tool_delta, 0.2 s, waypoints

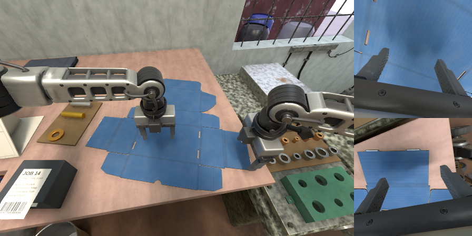R 214 406 221, 0 100 5, 4 5 -100, 90. L -62 410 283, 0 100 0, 100 0 4, 80. Base. Head 0 49. Camera 469, 0 75 66, 100 0 0

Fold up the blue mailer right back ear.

R500497545500499501499 L496498544499499500433 B500500500 E503499
